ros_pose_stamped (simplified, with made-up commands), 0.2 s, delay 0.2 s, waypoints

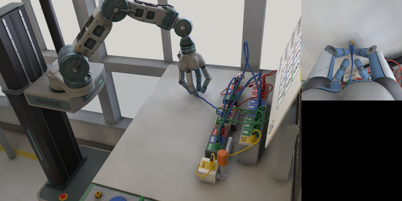R 632 111 898, 23 -23 -95, 97 3 23, 28, tips 0 -23 157, 23 0 158, 0 24 157, -23 0 157. Base. Camera 938 -900 1634, -37 72 -59, 92 38 -12
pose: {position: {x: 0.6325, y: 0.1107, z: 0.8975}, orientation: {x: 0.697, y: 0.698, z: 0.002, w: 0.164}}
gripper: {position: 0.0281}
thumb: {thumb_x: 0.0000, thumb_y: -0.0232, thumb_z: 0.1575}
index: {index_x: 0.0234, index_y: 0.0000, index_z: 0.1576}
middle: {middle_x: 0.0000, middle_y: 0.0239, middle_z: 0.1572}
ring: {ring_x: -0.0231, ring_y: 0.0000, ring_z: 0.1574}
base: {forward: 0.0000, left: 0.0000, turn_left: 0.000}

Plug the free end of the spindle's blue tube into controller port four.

pose: {position: {x: 0.6318, y: 0.1107, z: 0.8895}, orientation: {x: 0.697, y: 0.697, z: 0.001, w: 0.170}}
gripper: {position: 0.0196}
thumb: {thumb_x: 0.0000, thumb_y: -0.0173, thumb_z: 0.1565}
index: {index_x: 0.0168, index_y: 0.0000, index_z: 0.1566}
middle: {middle_x: 0.0000, middle_y: 0.0190, middle_z: 0.1562}
ring: {ring_x: -0.0175, ring_y: 0.0000, ring_z: 0.1564}
base: {forward: 0.0002, left: 0.0000, turn_left: 0.000}
